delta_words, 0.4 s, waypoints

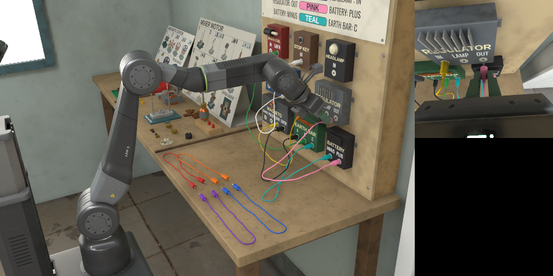R 317 503 1178, 64 71 30, 43 0 -90, 13. Base. Camera 1541, -3 42 91, 100 6 0

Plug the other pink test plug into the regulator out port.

R right 10 away 4 close 13 B500500500
